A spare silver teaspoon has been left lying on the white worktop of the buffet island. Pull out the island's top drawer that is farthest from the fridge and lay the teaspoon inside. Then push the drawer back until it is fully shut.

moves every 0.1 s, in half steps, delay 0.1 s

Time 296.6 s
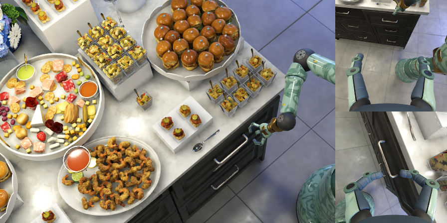C563 R526936433429571503467463587024t500482584i500517585e580897490 L612874352442566549569507572083t500550596i500451597e677891313

R493550476534488505500e495556451
R493550476534488505500
R492550477535488503500
R492544477532490504500
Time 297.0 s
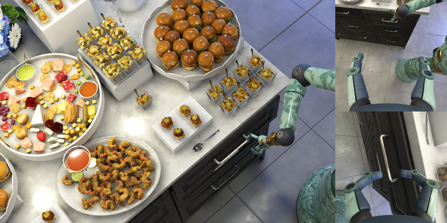C563 R524947428426566514461442571024t500482584i500517585e579908480 L612874352442566549569507572083t500550596i500451597e677891313

R493538480528490504500
R494528485521492503500
R499518490515496502500
R500506496506498501500
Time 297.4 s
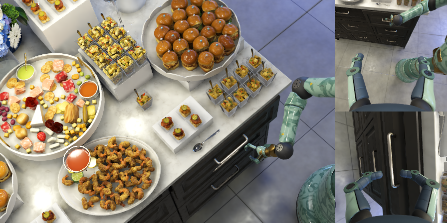C563 R522956424424561522458427555024t500482584i500517585e579915471 L612874352442566549569507572083t500550596i500451597e677891313

hold
hold
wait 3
R503498504
hold
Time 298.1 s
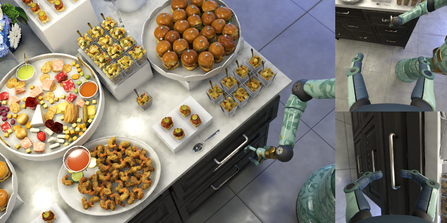C563 R522957423423560523458426552024t500482584i500517585e579916470 L612874352442566549569507572083t500550596i500451597e677891313

hold
hold
R492508502502500501500t500503499i500497499
R481516505505500503500t500506498i500493497
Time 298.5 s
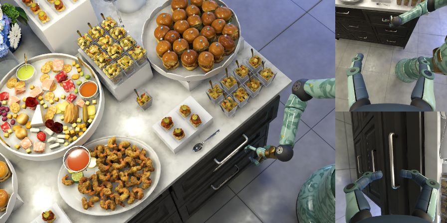C563 R522957423423560523458426552024t500482584i500517585e579915470 L612874352442566549569507572083t500550596i500451597e677891313

R465528510508500507500t500502499i500498499
R452536512510500508500t500499501i500501501
R447542514508500507500
R446540515506500506500
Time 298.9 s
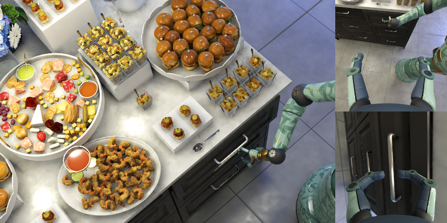C563 R513964425421555526461421548019t500485584i500515584e578917466 L612874352442566549569507572083t500550596i500451597e677891313

R455530514
R467522514t500505500i500495500
R475516511
R482510508t500505500i500495500
